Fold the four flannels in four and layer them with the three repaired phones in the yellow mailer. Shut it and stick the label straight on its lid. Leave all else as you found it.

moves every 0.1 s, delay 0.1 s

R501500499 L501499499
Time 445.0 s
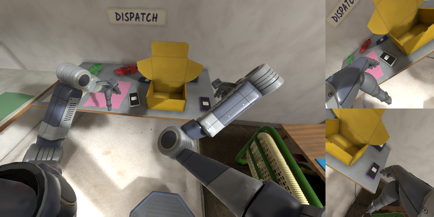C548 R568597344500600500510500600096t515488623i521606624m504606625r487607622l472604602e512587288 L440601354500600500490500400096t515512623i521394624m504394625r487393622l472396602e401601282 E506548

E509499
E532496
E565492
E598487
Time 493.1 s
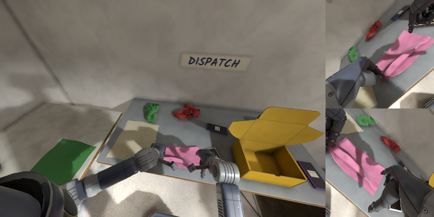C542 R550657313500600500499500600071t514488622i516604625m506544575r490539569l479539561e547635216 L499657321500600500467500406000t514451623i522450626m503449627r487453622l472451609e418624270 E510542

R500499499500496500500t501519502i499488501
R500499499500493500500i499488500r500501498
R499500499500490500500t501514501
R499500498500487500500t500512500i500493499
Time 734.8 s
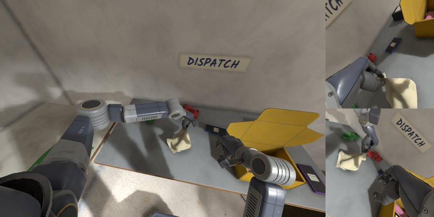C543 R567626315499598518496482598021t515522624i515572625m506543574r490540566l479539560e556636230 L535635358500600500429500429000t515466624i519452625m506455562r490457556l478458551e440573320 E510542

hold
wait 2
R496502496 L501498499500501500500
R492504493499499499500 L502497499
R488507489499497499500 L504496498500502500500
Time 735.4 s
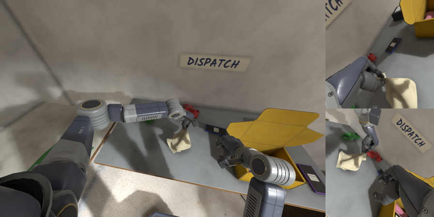C543 R566627314499598517496483598021t515522624i515572625m506543574r490540566l479539560e555636228 L536635358500600500429500430000t515466624i519452625m506455562r490457556l478458551e441573320 E510542

R485509487499497500500 L506495498500503500500
R482510486499496500500 L508494499500503500500
R480511486499496500500 L509494500500503500500
R479512489499496500500 L509495500501504500500
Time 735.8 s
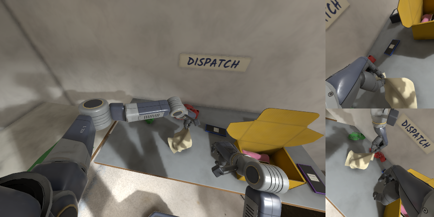C543 R559631309499599515491484598021t515522624i515572625m506543574r490540566l479539560e553635218 L539633358500600500426500433000t515466624i519452625m506455562r490457556l478458551e444573320 E510542

R478512492500496500500 L509496499501504500500
R478511495499495500500 L510497500500504500500
R478510498499495500500 L511497499500504500500
R479510501499496500500 L511498499500504500500e511498501
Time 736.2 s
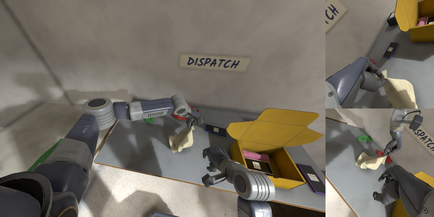C542 R551636306498599514485486598021t515522624i515572625m506543574r490540566l479539560e553634212 L542631358500600500422500437000t515466624i519452625m506455562r490457556l478458551e446573321 E510542

R478510503498495500500 L511499500500504500500e512498501
R478509505498495500500 L511500501500504500500
R477509506498495499500 L512499500500504499500
R476509507498494499500 L513499500500505499500
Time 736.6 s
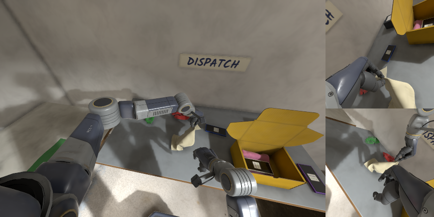C542 R540641308497599511477489597021t515522624i515572625m506543574r490540566l479539560e555635213 L548631358500600500418500442000t515466624i519452625m506455562r490457556l478458551e452572321 E510542

R476508509498494500500 L513499500501505500500
R476508511498495500500 L513500500500504500500
R476507512498495500500 L514499500500504500500
R477506513499495500500 L513499500500504500500
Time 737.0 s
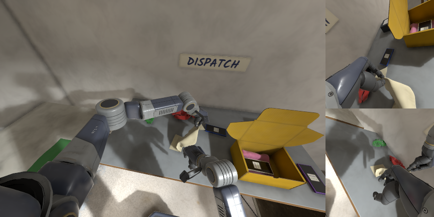C543 R529645312498600507469492595021t515522624i515572625m506543574r490540566l479539560e557636222 L554631359500600500414500448000t515466624i519452625m506455562r490457556l478458551e459573320 E510542

R480505513499496499500 L511499500501503500500
R484504511499497499500 L509499500500503500500
R489502508499498500500 L507499500
R494501504
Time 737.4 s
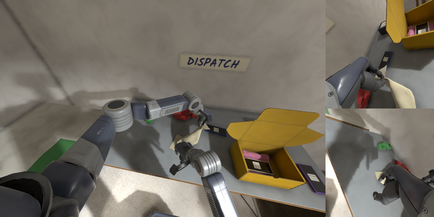C543 R521647317498600505463495593021t515522624i515572625m506543574r490540566l479539560e557636230 L559631359500600500412500453000t515466624i519452625m506455562r490457556l478458551e464574320 E510542

hold
hold
hold
hold
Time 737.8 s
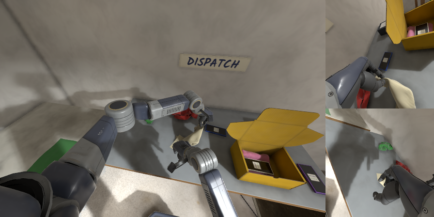C543 R520647318498600504463495593021t515522624i515572625m506543574r490540566l479539560e557636230 L560631359500600500412500453000t515466624i519452625m506455562r490457556l478458551e464574320 E510542

hold
hold
hold
hold
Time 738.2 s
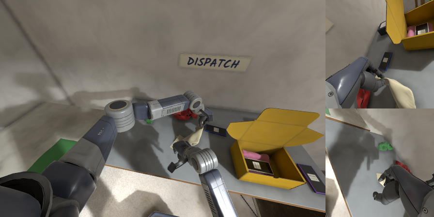C543 R521647318498600505463495593021t515522624i515572625m506543574r490540566l479539560e557636230 L560631359500600500412500453000t515466624i519452625m506455562r490457556l478458551e464574320 E510542

hold
hold
hold
hold
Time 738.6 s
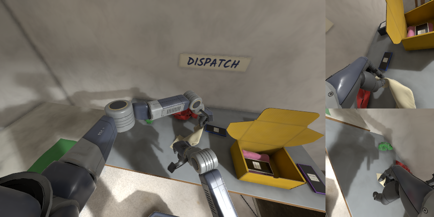C543 R521647318498600505463495593021t515522624i515572625m506543574r490540566l479539560e557636230 L560631359500600500412500453000t515466624i519452625m506455562r490457556l478458551e464574320 E510542

hold
hold
hold
hold
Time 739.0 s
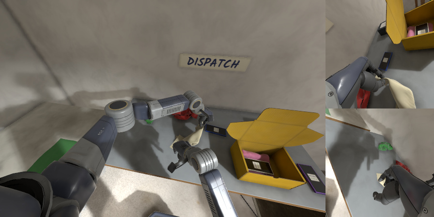C543 R521647318498600505463495593021t515522624i515572625m506543574r490540566l479539560e557636230 L560631359500600500412500453000t515466624i519452625m506455562r490457556l478458551e464574320 E510542

hold
hold
hold
hold
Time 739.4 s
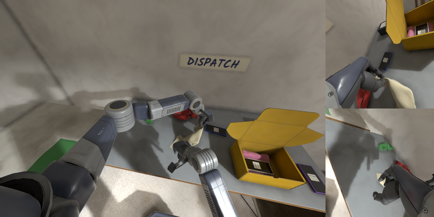C543 R521647318498600505463495593021t515522624i515572625m506543574r490540566l479539560e557636230 L560631359500600500412500453000t515466624i519452625m506455562r490457556l478458551e464574320 E510542

hold
hold
hold
hold
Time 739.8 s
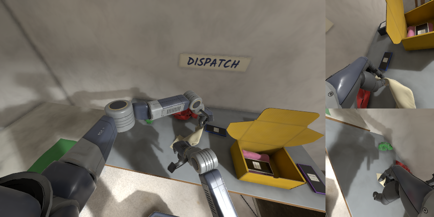C543 R521647318498600505463495593021t515522624i515572625m506543574r490540566l479539560e557636230 L560631359500600500412500453000t515466624i519452625m506455562r490457556l478458551e464574320 E510542

hold
hold
hold
hold
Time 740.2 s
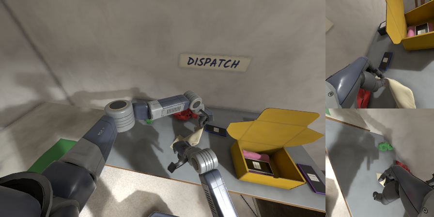C543 R521647318498600505463495593021t515522624i515572625m506543574r490540566l479539560e557636230 L560631359500600500412500453000t515466624i519452625m506455562r490457556l478458551e464574320 E510542

hold
hold
hold
hold
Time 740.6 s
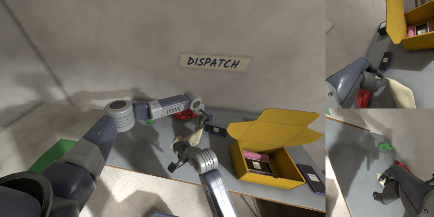C543 R521647318498600505463495593021t515522624i515572625m506543574r490540566l479539560e557636230 L560631359500600500412500453000t515466624i519452625m506455562r490457556l478458551e464574320 E510542

hold
hold
hold
hold
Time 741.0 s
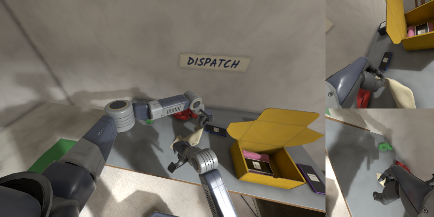C543 R521647318498600505463495593021t515522624i515572625m506543574r490540566l479539560e557636230 L560631359500600500412500453000t515466624i519452625m506455562r490457556l478458551e464574320 E510542

Le501491501
Le501481502
Le503476502
Le504477501
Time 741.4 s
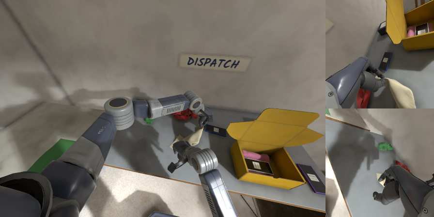C543 R521647318498600505463495593021t515522624i515572625m506543574r490540566l479539560e557636230 L560631359500600500412500453000t515466624i519452625m506455562r490457556l478458551e464570320 E510542

Le505477500
Re500500501 Le507477499
Le509479498
Le510481497
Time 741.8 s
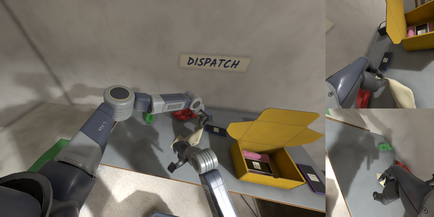C543 R521647318498600505463495593021t515522624i515572625m506543574r490540566l479539560e557636230 L560631359500600500412500453000t515466624i519452625m506455562r490457556l478458551e467557320 E510542

Le510481496
Ri500499500 L499499499e511481495
R499500500t500504500i500495500 L500500499e509491497
R498500501500502500500 L501501499
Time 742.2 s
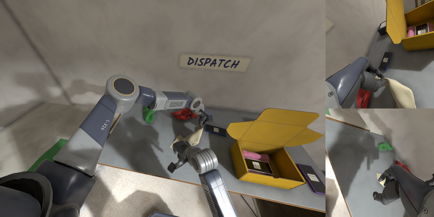C543 R520647318498600505463495593021t515522624i515572625m506543574r490540566l479539560e557636230 L560631359500600500412500453000t515466624i519452625m506455562r490457556l478458551e471549318 E510542

R496499502500505500500t500504500 L501503499500501500500
R495499503500507500500i500497499 L502504499
R495500505499509500500t501506499i501493498m500500498r500500498l500500498 L504505499
R495500506499510500500t500501500i500498500m500500501r500500499l501500500 L504506499
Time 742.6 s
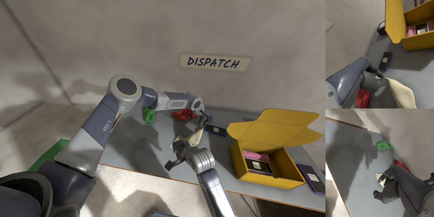C543 R519647320498600504471495595014t515526624i516566625m506543574r490540566l479539560e557636233 L561633360500600500411500454000t515466624i519452625m506455562r490457556l478458551e472552318 E510542

R495499507499511500500t500504499i500495499m500500499r500500499l500500499 L504507499
R494499507499511500500t501508498i501492498m500500497r500500497l500500497 L504506500500501500500
R494499508499512500500t500498501i499503501m500500501r500500501l500500501 L504507499
R494500508499512499500 L504507499
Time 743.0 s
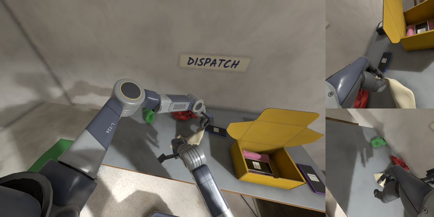C543 R517647323499600503485497599006t515531623i516561624m506543572r490540564l479539558e557636237 L562636360500600500411499454000t515466624i519452625m506455562r490457556l478458551e474554318 E510542

R496500508499512499500m500500502r500500502l500500502 L505507499501501499500
R497499508499512500500m500501501r500500501 L504507499
R497499508499512500500 L503507499
R498499509499512500500 L503507499500501500500
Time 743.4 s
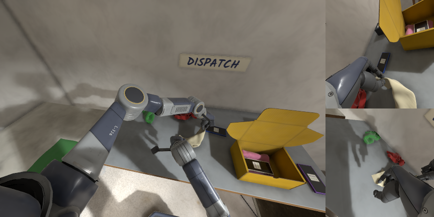C543 R515647327500600501504499600013t515527625i515566626m506543574r490540566l478539559e555635244 L565639360500600500411500455000t515466624i519452625m506455562r490457556l478458551e476558318 E510542

R499500509499512500500 L503508499
R500500509500512500500 L502507500
R501500509500512500500 L502507499
R502500509500512500500 L502507499
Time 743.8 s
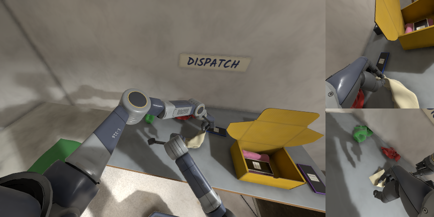C543 R515648331500600500524500597013t515527625i515567626m506544574r490540566l478539559e552633252 L566643360500600500410500456000t515466624i519452625m506455562r490457556l478458551e478563317 E510542

R502501509500512500500 L502507499500501500500
R501502510500512500500 L502507499
R501503510500512500500 L502507499
R502503511500512499500 L501507499
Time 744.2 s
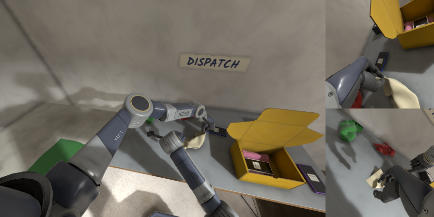C543 R516648335499600500540500592013t515527625i515567626m506544574r490540566l478539559e550631256 L567646360500600500410500457000t515466624i519452625m506455562r490457556l478458551e479566316 E510542

R502504511500512499500 L501507499
R502504511500512500500 L502507499e508504496
R502504511501512500500 L501507499500501500500e508504496
R501504511501511500500 L501506500e506505496
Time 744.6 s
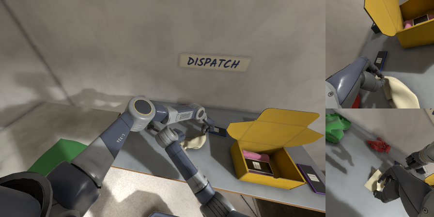C543 R517650341500600500556500583013t515527625i515567626m506544574r490540566l478539559e547628261 L568650360500600500410500457000t515466624i519452625m506455562r490457556l478458551e482568315 E510542

R501504509500510500500 L500506498
R502503508500509500500 L500505498
R501502507500507500500 L500503499
R501502505500505500500 L500502499
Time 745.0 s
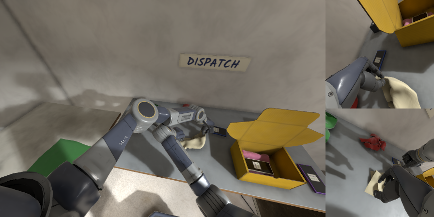C543 R518652345500600500569500573013t515527625i515567626m506544574r490540566l478539559e544626266 L569653360500600500409500458000t515466624i519452625m506455562r490457556l478458551e483570314 E510542

R500501503 L500501499
R500500500
R500499499
hold
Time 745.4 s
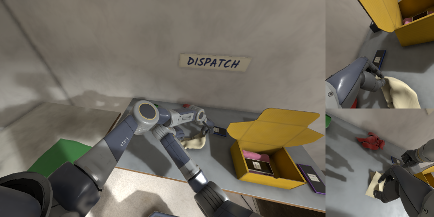C543 R518653347500600500572500570013t515527625i515567626m506544574r490540566l478539559e543624267 L569654361500600500409500458000t515466624i519452625m506455562r490457556l478458551e484571314 E510542

hold
R500500499 Lt500490497i499508496m500500501r500500501l501501501
Lt500498499i498497500m500501505r500500503l500500503
R500500499 Lt500506500i497485501m500500508r500502508l501502507
Lt501509500i498482500m500501510r500502505l501502507
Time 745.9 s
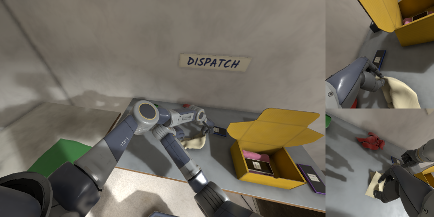C543 R518653347500600500572500570013t515527625i515567626m506544574r490540566l478539559e544625267 L569654361500600500409500458000t514465624i517449625m506456565r490458558l478458553e484571314 E510542

L499499498t501510501i498483500r500501503l501502505
Lt500505500i499492500m500501504r500500502l500501503
hold
Lr500500502
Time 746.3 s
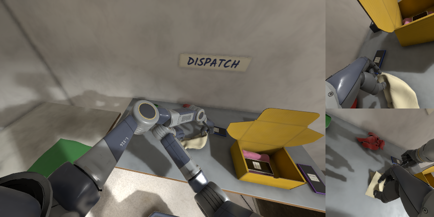C543 R518653347500600500572500570013t515527625i515567626m506544574r490540566l478539559e544625267 L569654361500600500409500458015t515474624i515432625m507457574r490459564l478461559e484571314 E510542

R500500499 L499499499r500500502
R500501499 L499498499
R500503499 L498497499
R499503499 L498495498
R499504499 L497493499
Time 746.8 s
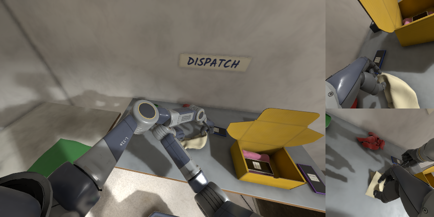C543 R518654347500600500572500570013t515527625i515567626m506544574r490540566l478539559e544625267 L568653361500600500409500458015t515474624i515432626m507457574r490459566l478461560e483570314 E510542

R500504499 L496489500500501500500
R500504499 L494482500500502500500
R500505499 L491474501501502500500
R500505499 L487470503500503500500
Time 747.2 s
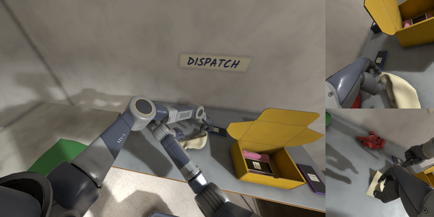C543 R518656347500600500572500570013t515527625i515567626m506544574r490540566l478539559e544625266 L566647361500600500409500459015t515474624i515432626m507457574r490459566l478461560e479564316 E510542

R499505499 L484469503500503500500
R499505499 L482472504500503500500
R500505499 L481477505500504500500
R500505499 L478482507499505500500
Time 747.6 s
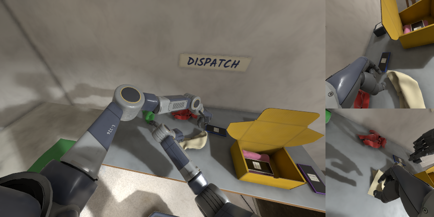C543 R518658347500600500572500570013t515527625i515567626m506544574r490540566l478539559e544625266 L561636363500600500407500463015t515474624i515432626m507457574r490459566l478461560e472558319 E510542

R500504499 L475484510499506500500
R500504499 L473487511500506500500e479499503
R500504499 L472489511500505500500e481497502
R500503499 L475491510500504500500
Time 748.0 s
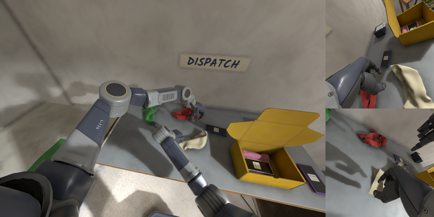C543 R518661347500600500572500570013t515527625i515567626m506544574r490540566l478539559e544626265 L549628368500600500404500472015t515474624i515432626m507457574r490459566l478461560e460556321 E510542

L481494508500504500500
R500500499 L489497505
L496499501
R501500499
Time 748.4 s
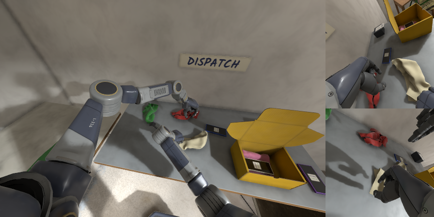C543 R518661347500600500572500570013t515527625i515567626m506544574r490540566l478539559e544626265 L542626371501600500403501476015t515474624i515432626m507457574r490459566l478461560e456556321 E510542

hold
hold
hold
R501502499t500499500i500501500
R502504500
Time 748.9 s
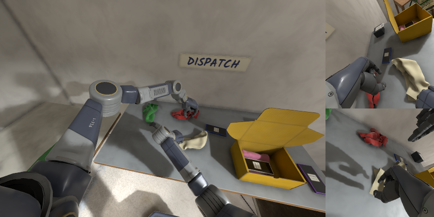C543 R518662347500600500572500570013t515527625i515567626m506544574r490540566l478539559e544626265 L541626371500600500403500476015t515474624i515432626m507457574r490459566l478461560e456556321 E510542

R502505500
R502506500
R501506500
R500506500
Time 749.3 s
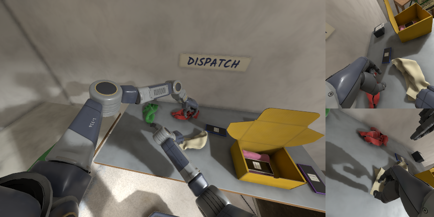C543 R519664347500600500572500570015t515526625i515568626m506544575r490540566l478539559e545626265 L541626371500600500403500476015t515474624i515432626m507457574r490459566l478461560e456556321 E510542

R500506499
R500505498
R500503498
hold
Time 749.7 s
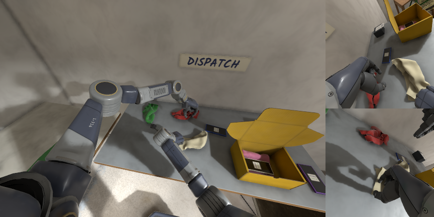C543 R519666348500600501572500570015t515526625i515568626m506544575r490540566l478539559e545626265 L541626371500600500403500476015t515474624i515432626m507457574r490459566l478461560e456556321 E510542

hold
Rt500506500i500494500
L500499499
Rt500506500i501494500
Rt500505500i501492500
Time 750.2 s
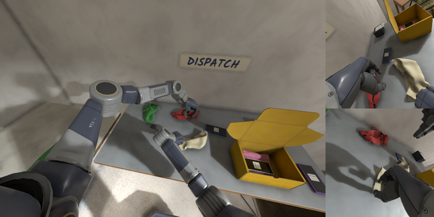C543 R519666348500600501572499570010t515530625i515565626m506544575r490540566l478539559e545626265 L541626371500600500403500476015t515474624i515432626m507457574r490459566l478461560e456557321 E510542

Rt500505500i501492500
Rt500505500i501492500
Rt500505500i501491499
Rt500505500i502491499
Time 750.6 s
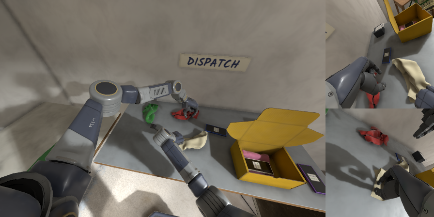C543 R519666348500600501572499570001t515536625i516559627m506544575r490540566l478539559e545626265 L541626371500600500403500476015t515474624i515432626m507457574r490459566l478461560e456556321 E510542

Rt500505500i502491498
Rt499506500i501492498
Rt499507499
Rt500507499i499500500
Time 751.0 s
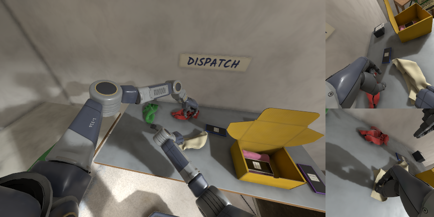C543 R519666348500600501572500570000t515540625i517550625m506544575r490540566l478539559e545626265 L541626371500600500403500476015t515474624i515432626m507457574r490459566l478461560e456556321 E510542

Rt501504498i501496499
Rt501508497i501491497m500500498r500500498l501500499
Rt501512495i502487495m500500497r500500497l501500497
Rm500500497
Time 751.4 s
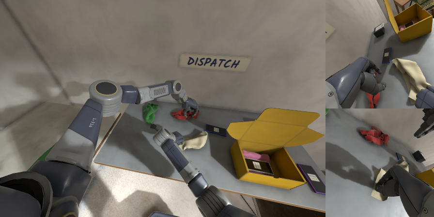C543 R519666348500600500572500570000t515541625i517551625m506544574r490540565l479539559e545626265 L541626371500600500403500476015t515474624i515432626m507457574r490459566l478461560e456556321 E510542

Rm500500497r500500497
Rm500500497r500500497l501500498
Rm500500497l501501498
Rm500500497r500500497l500501498
Rm500500497l500500498
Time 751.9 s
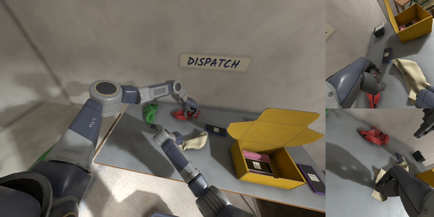C543 R519666348500600500572500570000t514542625i517551625m506544569r490540561l479540555e545626265 L541626371500600500403500476015t515474624i515432626m507457574r490459566l478461560e456556321 E510542

Rm500500497r500501497l500500498
Rm500500497l500501498
Rm500500497l500501498
Rr499501498
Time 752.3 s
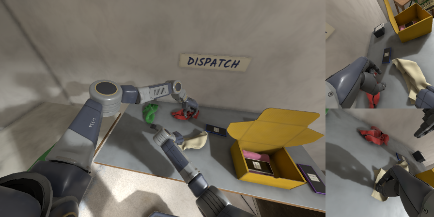C543 R519666348500600500572500570000t514542625i517551625m506544565r490541558l479541552e545626265 L541626371500600500403500476015t515474624i515432626m507457574r490459566l478461560e456556321 E510542

R500502497m500501498l500501499
R499502495r500501499l500501499
R498502492500499500500r500502499
R497502489500497499500t502511496
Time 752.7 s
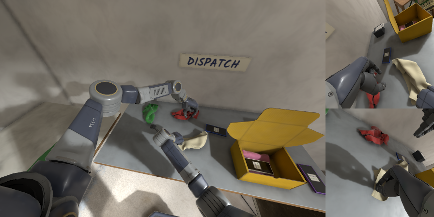C543 R518666347500600501571500570000t514542624i517551625m506545563r490542556l478542551e545627264 L541626371500600500403500476015t515474624i515432626m507457574r490459566l478461560e456556321 E510542

R497502488500497499500
R496502488500497499500
R496502488500497499500
R496502488500497499500
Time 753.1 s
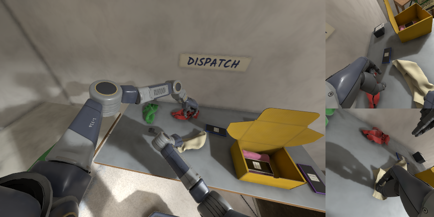C543 R517666343501600501568498573000t514542624i517551625m506545563r490543556l478542551e546628261 L541626371500600500403500476015t515474624i515432626m507457574r490459566l478461560e456556321 E510542

R496502488500498500500
R496502488501498500500
R497502489501497499500
R497502491
